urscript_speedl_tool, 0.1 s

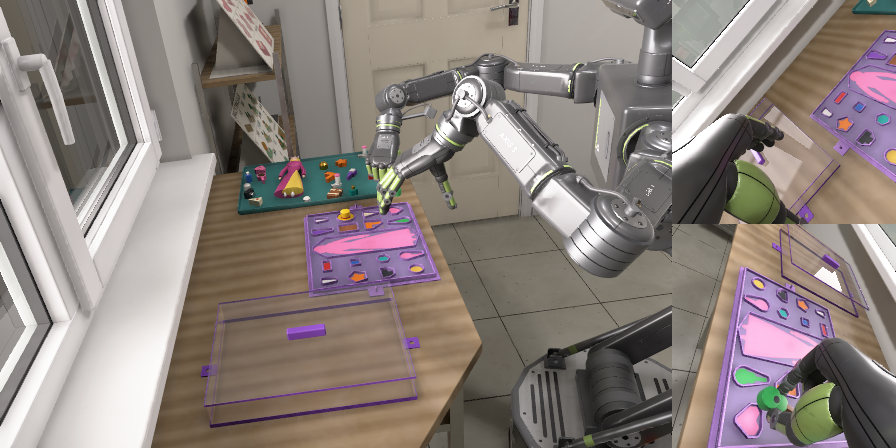R 67 682 1360, 0 100 0, -32 0 -95, 5, tips 15 32 124, 16 59 126, 7 45 62, -10 43 56, -22 42 51. L 94 521 970, 0 100 0, 98 0 -21, 96, tips 15 12 123, 21 -106 124, 4 -106 125, -13 -107 122, -28 -104 102. Base. Camera 762, -5 49 87, 99 11 0

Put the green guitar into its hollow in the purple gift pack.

speedl(in_tool([0.055, 0.104, 0.024, 0.00, 0.00, -1.05]), a=5) # right
rq_move(255) # right
set_thumb([0.000, 0.000, 0.000]) # right
set_index([0.000, 0.000, 0.000]) # right
set_middle([0.000, 0.000, 0.000]) # right
set_ring([0.000, 0.000, 0.000]) # right
set_little([0.000, 0.000, 0.000]) # right
speedl(in_tool([0.000, 0.000, 0.000, 0.00, 0.00, 0.00]), a=5) # left
rq_move(0) # left
set_thumb([0.000, 0.000, 0.000]) # left
set_index([0.000, 0.000, 0.000]) # left
set_middle([0.000, 0.000, 0.000]) # left
set_ring([0.000, 0.000, 0.000]) # left
set_little([0.000, 0.000, 0.000]) # left
set_base([0.000, 0.000, 0.00])
